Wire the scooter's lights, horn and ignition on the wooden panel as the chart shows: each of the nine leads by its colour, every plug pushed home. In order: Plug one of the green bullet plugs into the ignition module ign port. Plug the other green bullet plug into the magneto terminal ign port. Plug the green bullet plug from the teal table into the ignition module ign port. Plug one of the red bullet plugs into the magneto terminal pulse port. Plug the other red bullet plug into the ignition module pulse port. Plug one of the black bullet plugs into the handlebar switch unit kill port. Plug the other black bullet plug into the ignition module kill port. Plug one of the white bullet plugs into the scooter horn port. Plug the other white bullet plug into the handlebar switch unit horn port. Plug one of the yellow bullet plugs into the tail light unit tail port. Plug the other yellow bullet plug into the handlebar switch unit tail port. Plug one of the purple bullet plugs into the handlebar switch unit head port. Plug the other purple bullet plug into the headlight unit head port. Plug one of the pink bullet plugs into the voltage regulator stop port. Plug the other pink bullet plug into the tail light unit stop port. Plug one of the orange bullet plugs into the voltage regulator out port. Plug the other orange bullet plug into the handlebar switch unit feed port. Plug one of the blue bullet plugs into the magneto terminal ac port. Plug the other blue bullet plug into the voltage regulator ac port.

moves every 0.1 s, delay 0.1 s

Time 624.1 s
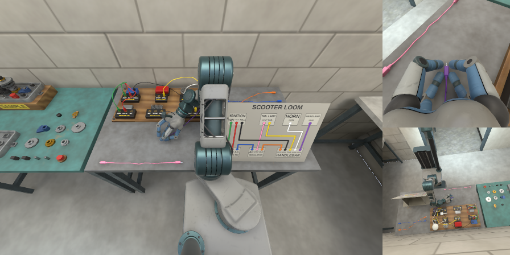C557 R456669344439568460501552585022t500479657i519500658m500520657r481500658e511568338 E502556

Rt500505500
Rt500502499i495500498m500496499r506500498
Rm500496498r507500498
Rt500501499i496500498m500494498r509500498
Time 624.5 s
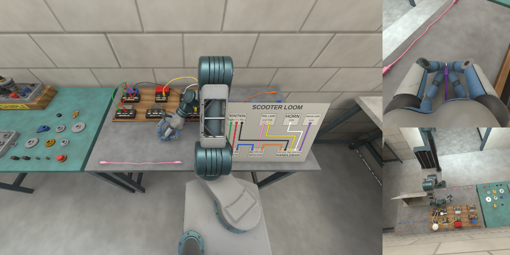C557 R456669344439568460501552585018t500483657i515500656m500520657r481500657e511568338 E502556

Ri497500499
hold
hold
hold
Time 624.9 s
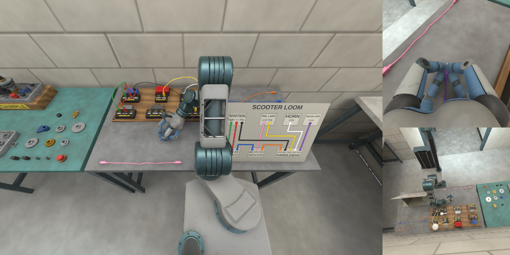C557 R456669344439568460501552585016t500484656i512500655m500520657r482500658e511568338 E502556

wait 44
R500501500
hold
R500501500
R500502500
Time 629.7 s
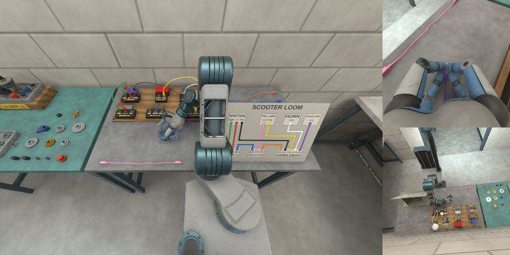C557 R456669344439568460501552585016t500484656i512500655m500519657r482500658e511568338 E502556

R500503500
R500503500
hold
R500501500
R500497500
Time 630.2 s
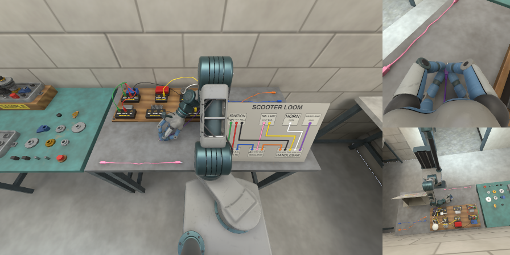C557 R456669344439568460501552585016t500484656i512500655m500519657r482500658e511568338 E502556

R501490501
R503482501
R504477502
R504477503
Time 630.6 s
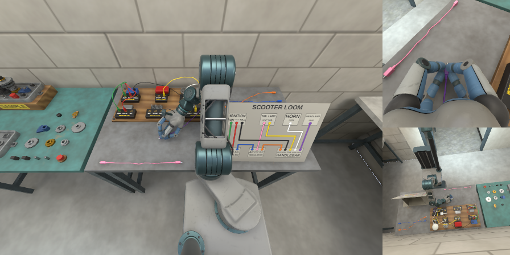C557 R457663344439568460502552585016t500484656i512500655m500520657r482500658e512565334 E502556

R503486502
R501495500
hold
hold
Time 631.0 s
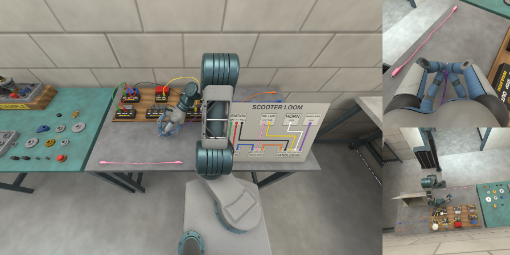C557 R458659345439568460501552585016t500484656i512500655m500520657r482500658e512563333 E502556

hold
R501487506503497496500
R503474511506495492500
R508468513510491487500
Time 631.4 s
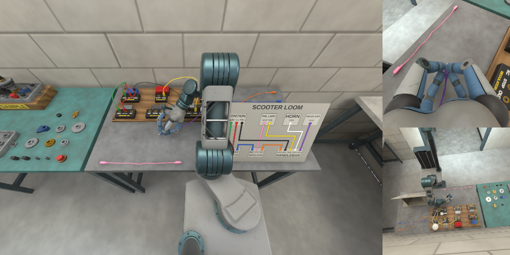C557 R459654347444573460501548588016t500484656i512500655m500520657r482500658e511561329 E502556

R515470515512489484500e488487472
R521473517513487484500
R527475517513486485500
R533476518513484487500
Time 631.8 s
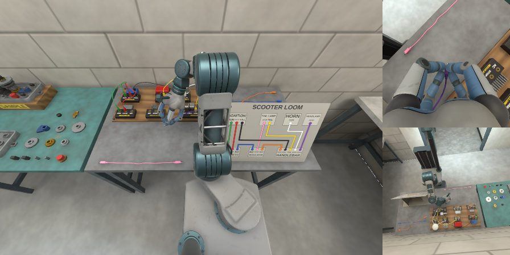C557 R468642354469589468494532595016t500484656i512500655m500520657r482500658e508555318 E502556

R537478518513482488500
R539481518512479490500
R541484519510478492500
R543487519508477494500
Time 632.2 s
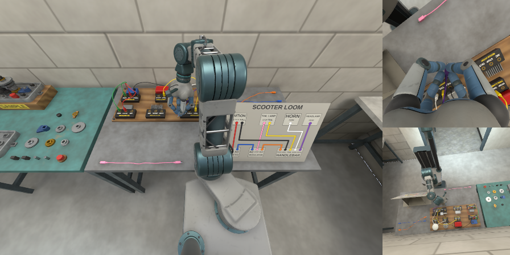C557 R485634362489597478470518594016t500484656i512500655m500520657r482500658e510552312 E502556

R543490518507476495500
R543493518506476496500
R544496517505475497500
R546500517504475498500
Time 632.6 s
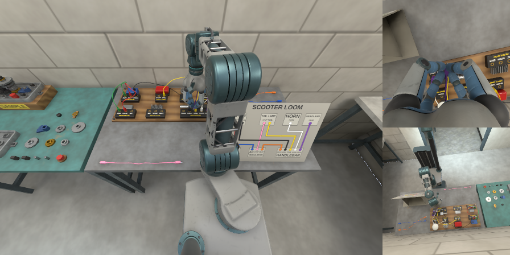C557 R503631370500599485440512579016t500484656i512500655m500520657r482500658e516551310 E502556

R547503516503475498500
R547505517503475498500
R546507517503475499500
R545508517503475499500
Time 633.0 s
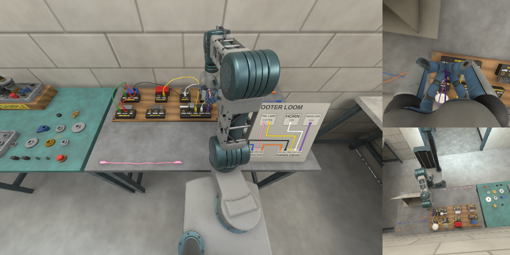C557 R522633377505599491416509554016t500484656i512500655m500520657r482500658e526551313 E502556

R543508518503475499500
R538507520504475500500
R532507522505475501500
R523505526506476503500
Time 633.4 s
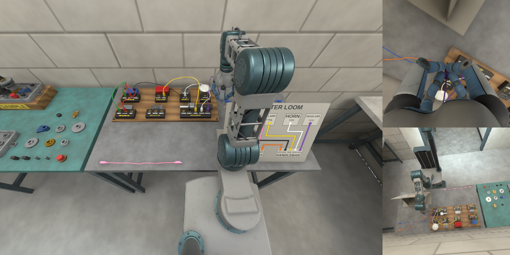C557 R538636385507600498402507520016t500484656i512500655m500520657r482500658e534552317 E502556

R514503529507477504500
R504501532508478506500
R494500534509479508500
R485502535511481511500
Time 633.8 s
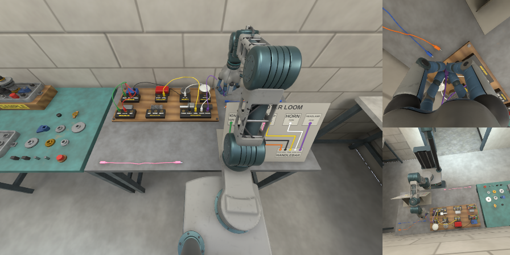C557 R541637399497600509401499487016t500484656i512500655m500520657r482500658e540554323 E502556

R478505535512482514500
R474510531511484517500
R474515527511486519500
R476522520511488520500
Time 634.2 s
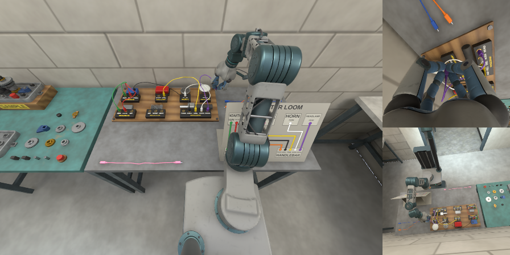C557 R530641413473594521409482463016t500485656i512500655m500520657r482500658e547558332 E502556

R480526514510490520500
R485528509507493516500
R489526505504497510500
R493517501502499505500
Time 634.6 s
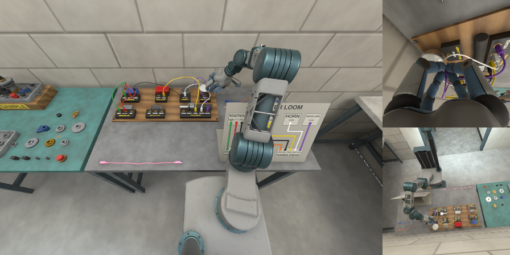C557 R523651417452584526419468451016t500485656i512500655m500520657r482500658e553565339 E502556

hold
hold
hold
hold
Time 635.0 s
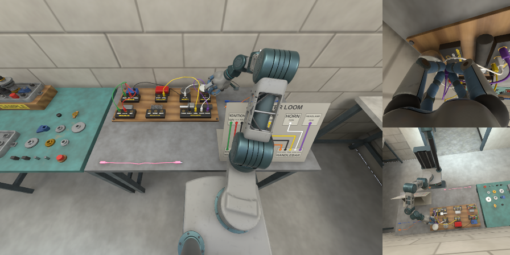C557 R522653417450582527420467450016t500485656i512500655m500520657r482500658e554565340 E502556

hold
R498507501
R497514502
R497515501
R499510500
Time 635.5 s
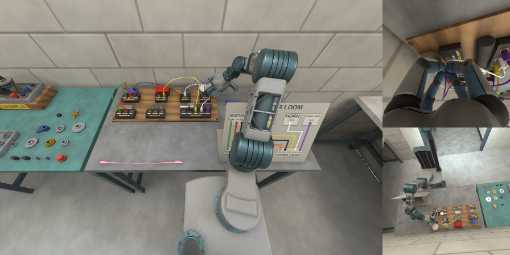C557 R521657418450582526420467450016t500485656i512500655m500520657r482500658e554567342 E502556

R499506500
R498504501
R498503501
hold
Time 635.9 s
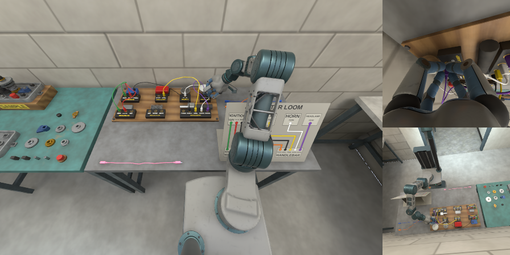C557 R521659418450582527420467450016t500485656i512500655m500520657r482500658e553567343 E502556

R501502500
hold
R501502500
hold
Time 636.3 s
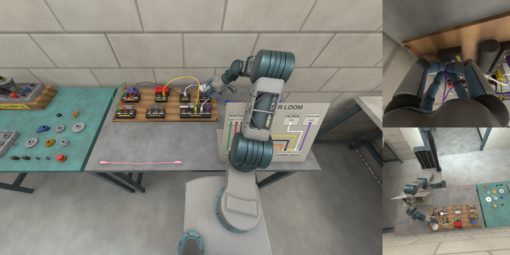C557 R521659418450582527420467450016t500485656i512500655m500520657r482500658e553567343 E502556

hold
R501500500
R501498500
R501495500
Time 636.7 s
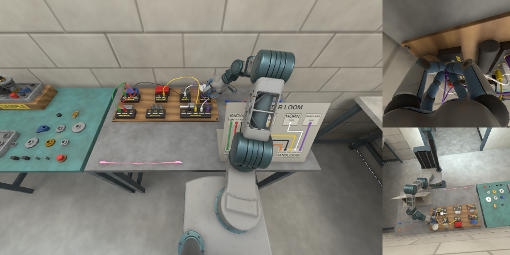C557 R521659418450582526420467450016t500485656i512500655m500520657r482500658e553567343 E502556

R500493500
R500495500
hold
hold
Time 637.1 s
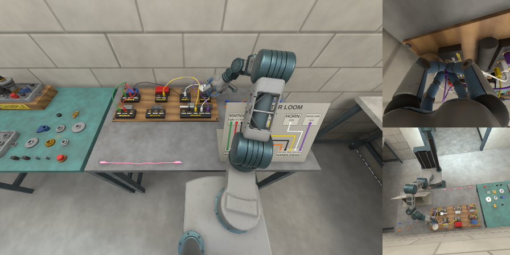C557 R521657418450582527420467450016t500485656i512500655m500520657r482500658e553567342 E502556

hold
R501501499
R503502499
R503503499
R501503500
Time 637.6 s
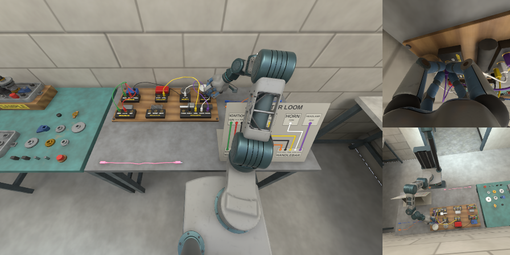C557 R522658418450582527420467450016t500485656i512500655m500520657r482500658e554567342 E502556

R498503501
R496503501
R497503501
R499503500
